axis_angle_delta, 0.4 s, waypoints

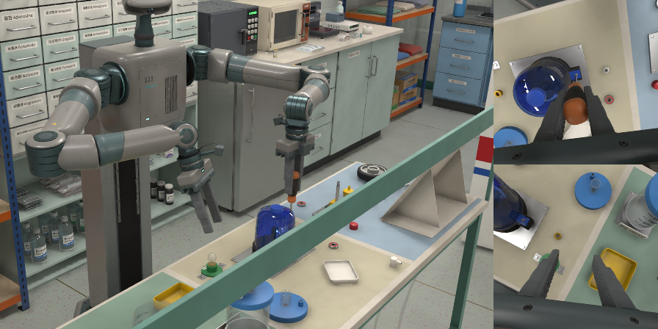R 593 -266 200, 32 11 -94, 34 -94 0, 56. L 623 70 200, 0 -1 -100, 9 100 -1, 29. Base. Camera 1623 -1442 1020, -57 73 -38, 78 63 3

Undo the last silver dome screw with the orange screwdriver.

right position: 0.0 0.0 0.0
left position: 0.0 0.0 -1.2; rotation: 0.02 -0.01 1.00 12.8; gripper: 1.9
base: 0.0 0.0 0.0
